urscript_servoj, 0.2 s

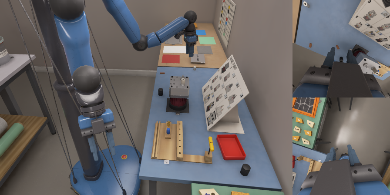R joints 62 -3 142 0 -114 0, 242 -522 1153, 19 -36 -91, -88 -47 0, 40. L joints 18 21 98 0 -114 0, 536 361 1083, 8 2 -100, 31 -95 0, 40. Torso joints 845. Base. Camera 430 -914 1650, -12 80 -59, 99 12 -3
servoj([1.0847, -0.0592, 2.4723, 0.0003, -1.9883, -0.0029]) # right
rq_move(145) # right
servoj([0.3115, 0.3657, 1.7127, 0.0040, -1.9942, 0.0014]) # left
rq_move(146) # left
set_torso([0.845])
set_base([0.000, 0.000, 0.0000])

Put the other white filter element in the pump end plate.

servoj([1.0834, -0.0570, 2.4750, -0.0004, -1.9934, -0.0021]) # right
servoj([0.3115, 0.3671, 1.7149, 0.0033, -1.9971, 0.0007]) # left
set_torso([0.842])
set_base([0.000, 0.000, -0.0001])
